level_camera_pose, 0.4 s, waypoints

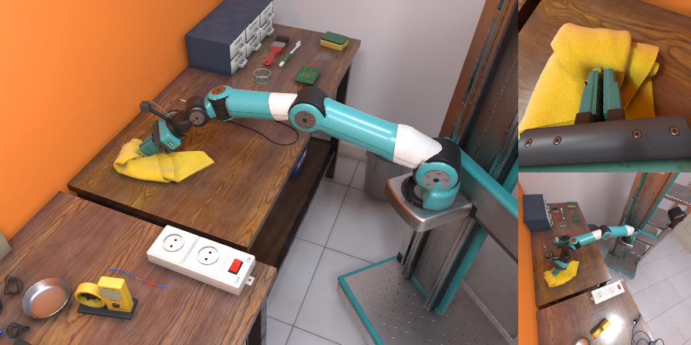R -325 848 969, -80 58 -15, -20 -3 98, 4. Camera 1632, 0 70 72, 100 1 0
R419712492420558485480497598004

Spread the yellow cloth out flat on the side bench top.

R420713489420558484479497598002
